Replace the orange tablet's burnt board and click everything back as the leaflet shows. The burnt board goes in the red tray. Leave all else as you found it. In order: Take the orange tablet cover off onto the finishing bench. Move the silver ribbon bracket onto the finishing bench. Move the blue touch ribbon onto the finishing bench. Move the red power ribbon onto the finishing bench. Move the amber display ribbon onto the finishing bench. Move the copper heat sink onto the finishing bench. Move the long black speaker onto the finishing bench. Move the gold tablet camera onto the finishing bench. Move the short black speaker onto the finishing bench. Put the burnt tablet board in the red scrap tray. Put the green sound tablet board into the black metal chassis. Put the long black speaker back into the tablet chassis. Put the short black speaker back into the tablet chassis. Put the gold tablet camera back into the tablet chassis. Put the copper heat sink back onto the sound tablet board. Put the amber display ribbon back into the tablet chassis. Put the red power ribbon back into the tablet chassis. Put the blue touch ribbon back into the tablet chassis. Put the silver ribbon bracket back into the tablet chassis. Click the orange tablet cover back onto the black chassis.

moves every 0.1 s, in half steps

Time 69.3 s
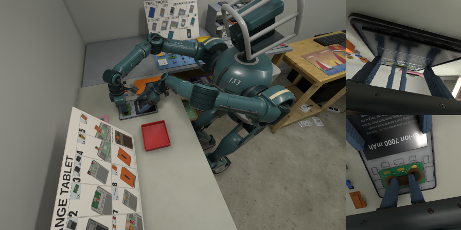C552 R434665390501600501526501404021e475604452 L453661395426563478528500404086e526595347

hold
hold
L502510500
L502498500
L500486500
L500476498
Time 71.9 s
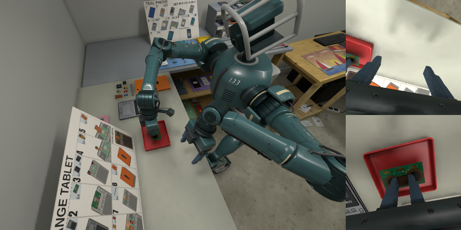C552 R477655349501600500525500403021e485596423 L516641316471595487540500408086e592592281

L555510430504496486500
L543508447501498488500
L522504470501498492500
L507502489
hold
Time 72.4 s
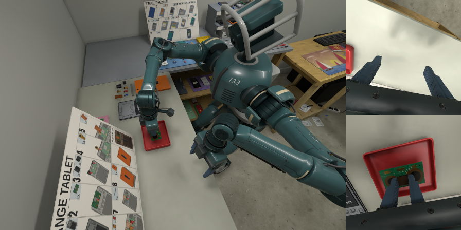C552 R477655349501600500525500403021e485596423 L524642306478597489542499409086e602599278

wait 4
R500498498
hold
hold
hold
R500516500
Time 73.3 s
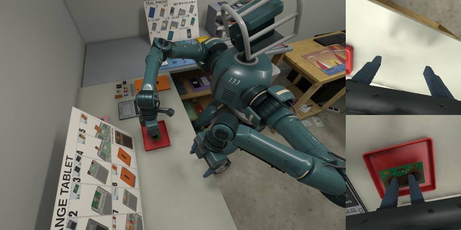C552 R477655348501600500525500403021e485596423 L524642306478597488542499409086e602599278

R500530500
R498534500
R498530500
R500524500
R500516500
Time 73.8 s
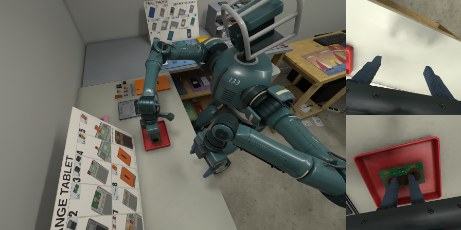C552 R477663348501600500526500403021e484599423 L524642306478597488542499409086e602599278

R500510500
R500508500
R500506500
hold
hold
